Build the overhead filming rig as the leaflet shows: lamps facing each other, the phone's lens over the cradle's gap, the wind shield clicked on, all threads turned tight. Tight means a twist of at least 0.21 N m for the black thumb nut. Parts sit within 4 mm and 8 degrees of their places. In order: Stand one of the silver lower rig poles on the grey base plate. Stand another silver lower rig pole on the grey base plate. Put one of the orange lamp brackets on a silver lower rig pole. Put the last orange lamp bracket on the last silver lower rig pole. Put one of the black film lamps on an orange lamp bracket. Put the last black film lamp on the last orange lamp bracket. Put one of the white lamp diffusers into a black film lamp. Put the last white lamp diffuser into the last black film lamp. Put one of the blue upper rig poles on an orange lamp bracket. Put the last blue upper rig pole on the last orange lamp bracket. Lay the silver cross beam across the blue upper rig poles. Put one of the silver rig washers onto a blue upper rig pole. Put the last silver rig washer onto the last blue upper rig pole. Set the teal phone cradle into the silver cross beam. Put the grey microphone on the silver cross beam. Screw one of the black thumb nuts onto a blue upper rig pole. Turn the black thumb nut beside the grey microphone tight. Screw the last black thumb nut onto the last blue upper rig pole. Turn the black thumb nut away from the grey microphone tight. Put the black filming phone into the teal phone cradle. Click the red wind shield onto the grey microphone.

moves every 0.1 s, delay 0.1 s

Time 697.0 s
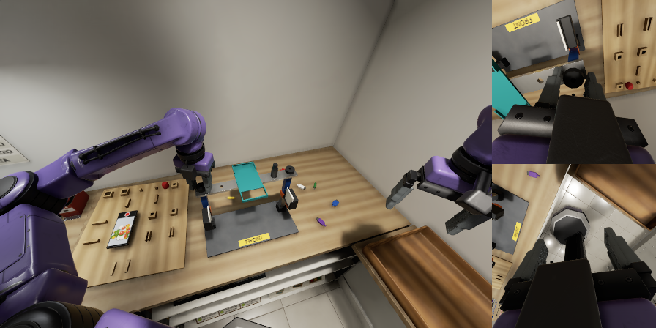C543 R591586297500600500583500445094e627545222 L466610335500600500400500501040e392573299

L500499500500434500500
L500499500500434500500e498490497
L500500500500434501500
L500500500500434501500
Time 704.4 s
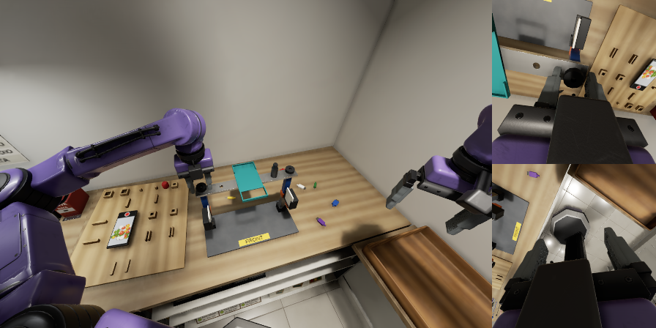C543 R591586297500600500584500445094e626545222 L466610335500600500412500452041e392570298

L500500500500434500500
L500499500500434500500e500490498
L500499500500434500500
L500500499500434500500
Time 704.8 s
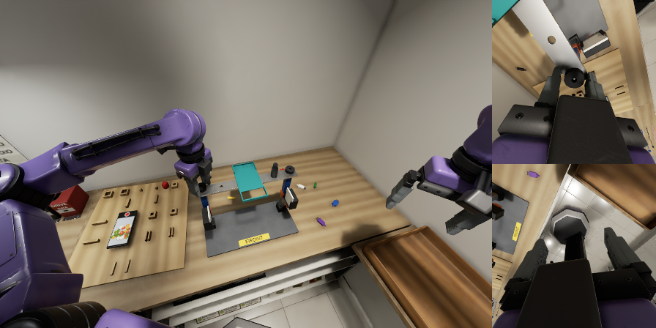C543 R591586297500600500583500445094e627545222 L466610335500600500474500404041e391566298

L500500500500434500500
L500500500500435500500e499490497
L500499500500435500500
L500500500500434500500
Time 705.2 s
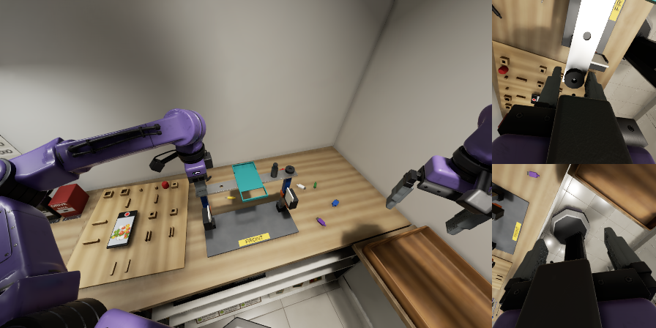C543 R591585297500600500584500445094e626545222 L466610335500600500551500414041e392562297

L500500500500434500500e500490497
L500500500500434500500
L500500499500434499500
L500499500500434499500e502489497
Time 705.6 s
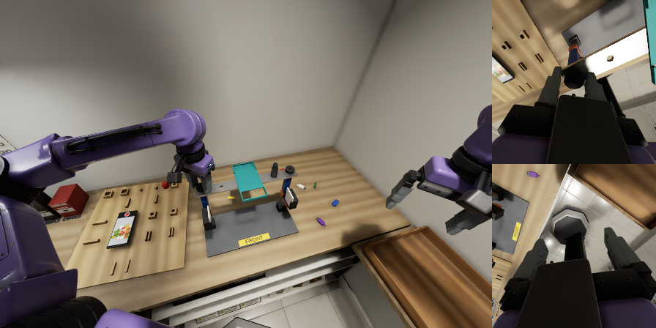C543 R591585297500600500584500445094e626545222 L466610335499600500597501477041e392558295

L500499500500434500500
L500500500500446500500
L500500500500467500500
hold
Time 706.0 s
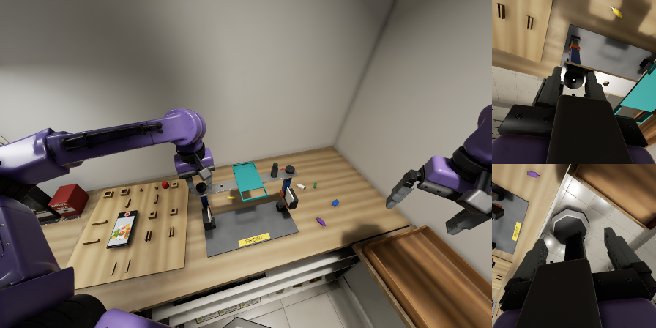C543 R591585297500600500583500445094e626545222 L466610335500600500588500548041e393554294

hold
hold
L500500500500501500460
hold
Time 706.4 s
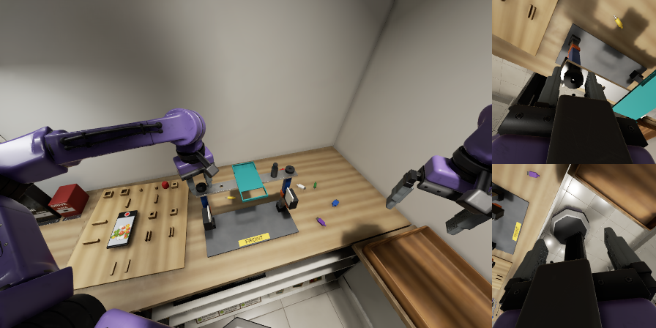C543 R591585297500600500584500445094e627545222 L466610335500600500584500554040e393554294

hold
L500500500500500500500
L500500500500503500500
L500500500500522500500e498508502
L500500500500544500500
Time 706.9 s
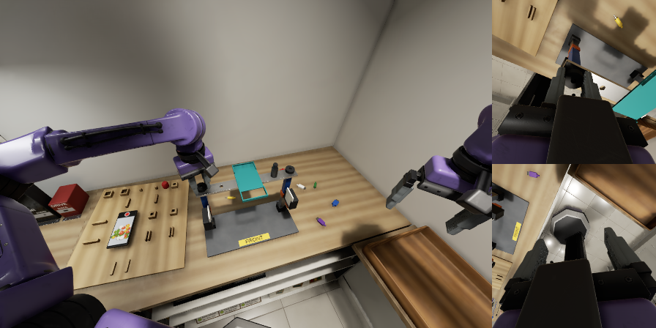C543 R591585297500600500584500445094e626545222 L466610335500600500586500551029e392554295

L500500500500559500500
L500500500500565500500e498512503
L500500500500566500500
L499500500500566500500e498513503
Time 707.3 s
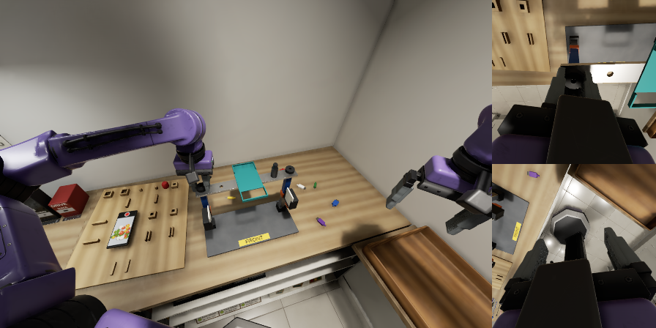C543 R591585297500600500584500445094e626545222 L466610335500600500599500484029e392559296

L499500500500566500500
L499500500500566500500e500513504
L499500500500566500500
L499500500500566500500
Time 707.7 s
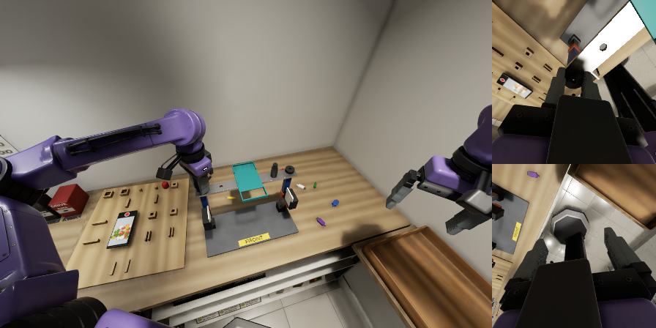C543 R591586297500600500584500445094e626545222 L466610335500600500557500418029e391563297

L499500500500566500500e500512503
L499500500501566500500
L499500500501566500500
L499500500501566500500e501512503
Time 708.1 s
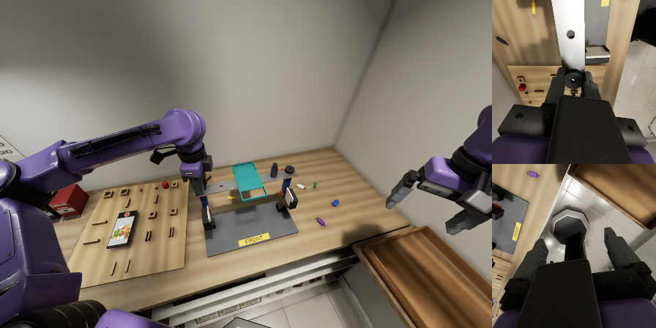C543 R591586297500600500584500445094e626545222 L466610335500600500480500402029e391567298

L499500500501566500500
L499500500500566500500
L500500501500566500500
L500500501501566500500e502512503
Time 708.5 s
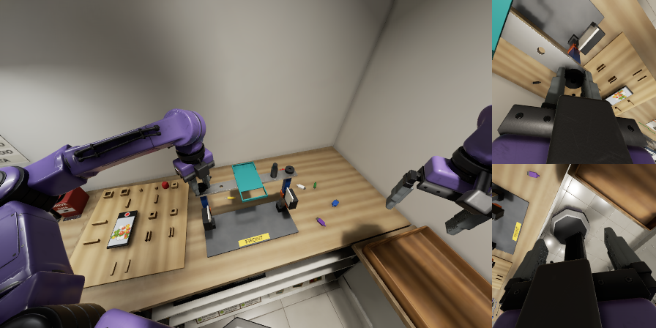C543 R591586297500600500584500445094e626545222 L466610335500600499416500446029e392571299

L500500500501566500500
L500500500501566500500
L500500501500566500500e502513503
L500500501500566500500
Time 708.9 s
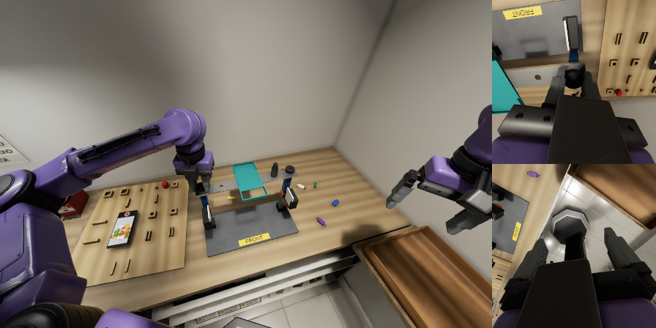C543 R591585297500600500584500445094e626545222 L466610335500600500403500524029e392574300

L500500500500566500500
Re500499500 L500500500501566500500e503515503
L500500500500566500500
L500500500500562500500
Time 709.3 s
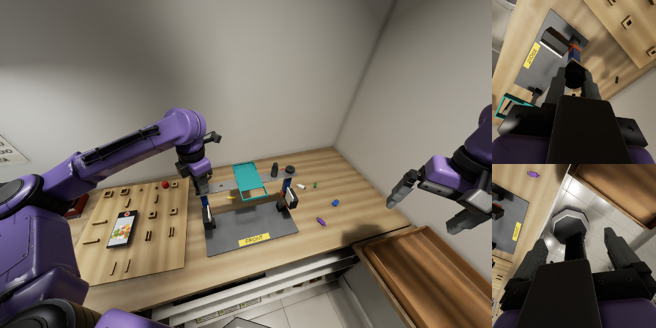C543 R591585297500600500583500445094e626545222 L466610335500600500450500586029e393580300

L500500500500544500500
hold
L501500500500507500500
hold
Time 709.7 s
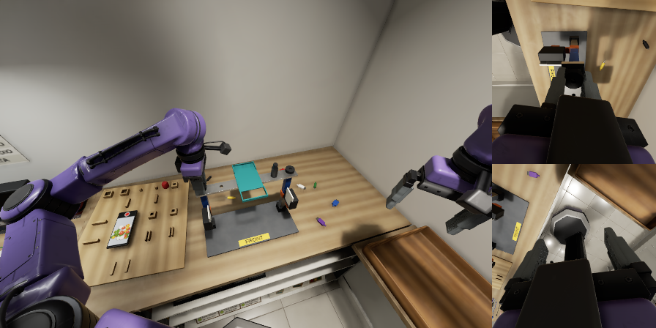C543 R591585297500600500584500445094e626545222 L466610335500600500496500600029e394582301

hold
L500500500500500500511
hold
hold
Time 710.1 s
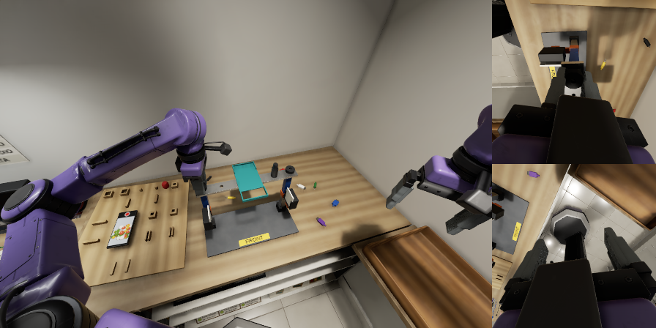C543 R591585297500600500583500445094e627545222 L466610335500600500496500600040e394582301

L500500500
L500500500500496500500
L500500500500478500500e500498500
L500500500500456500500
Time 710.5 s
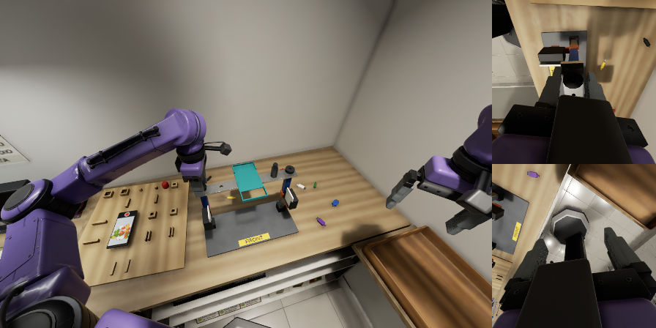C543 R591585297500600500584500445094e627545222 L466610335500600500493500600040e394581301

L500500500500441500500
L500499500500435500500e496487498
L500499500501434500500
L500499500501434500500
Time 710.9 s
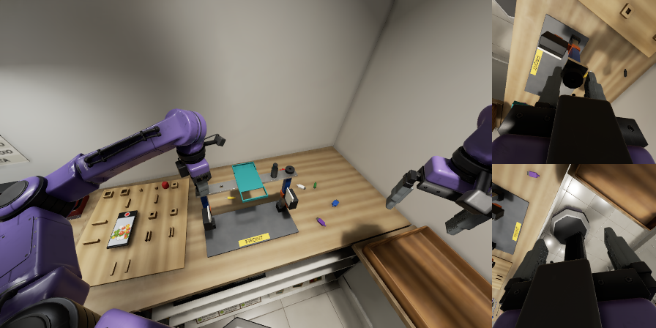C543 R591586297500600500583500445094e626545222 L466610335500600500431500573040e393577300

L500500500500434500500
L500500500500434500500e497488497
L500500500500434500500
L500500500500434500500
